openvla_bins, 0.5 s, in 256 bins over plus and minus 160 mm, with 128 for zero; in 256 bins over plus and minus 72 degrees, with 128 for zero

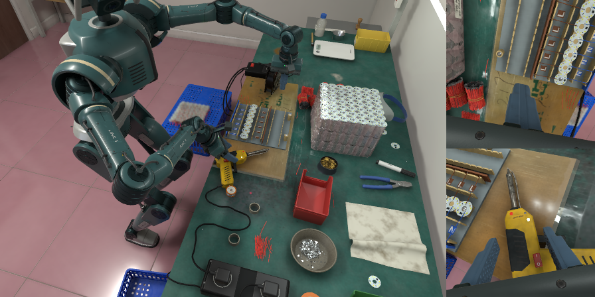R 29 15 1099, 59 39 71, 31 70 -64, 62. L 239 -250 1204, -1 68 73, -96 -20 17, 0. Base. Camera 868, 1 -68 -73

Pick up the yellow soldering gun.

145 139 148 128 128 128 145 128 128 128 128 128 128 9 128 128 128
